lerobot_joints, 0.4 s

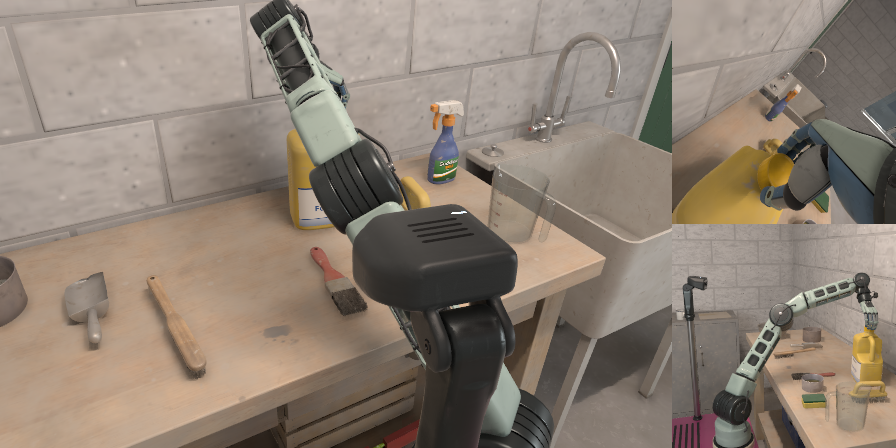R joints -34 36 -59 49 -5 99 74, 916 -82 1152, 0 1 -100, -3 -100 -1, 42, tips 13 10 104, 18 63 105, 3 66 105, -10 60 102, -23 61 92. Camera -75 411 1560, 75 -39 -54, -46 -89 1
{"j1.pos": -33.8, "j2.pos": 36.1, "j3.pos": -59.3, "j4.pos": 49.3, "j5.pos": -4.8, "j6.pos": 99.5, "j7.pos": 73.7, "grip.pos": 52, "thumb_x.pos": 12.9, "thumb_y.pos": 9.8, "thumb_z.pos": 104.2, "index_x.pos": 17.6, "index_y.pos": 63.3, "index_z.pos": 105.1, "middle_x.pos": 3.4, "middle_y.pos": 65.9, "middle_z.pos": 104.6, "ring_x.pos": -10.0, "ring_y.pos": 60.2, "ring_z.pos": 102.4, "little_x.pos": -23.1, "little_y.pos": 61.2, "little_z.pos": 91.7}

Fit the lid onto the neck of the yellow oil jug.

{"j1.pos": -33.5, "j2.pos": 36.3, "j3.pos": -59.1, "j4.pos": 48.7, "j5.pos": -4.7, "j6.pos": 100.0, "j7.pos": 73.6, "grip.pos": 71, "thumb_x.pos": 13.0, "thumb_y.pos": 1.4, "thumb_z.pos": 104.3, "index_x.pos": 17.8, "index_y.pos": 74.9, "index_z.pos": 105.3, "middle_x.pos": 3.4, "middle_y.pos": 76.4, "middle_z.pos": 104.6, "ring_x.pos": -10.0, "ring_y.pos": 74.8, "ring_z.pos": 102.4, "little_x.pos": -23.2, "little_y.pos": 73.9, "little_z.pos": 91.8}
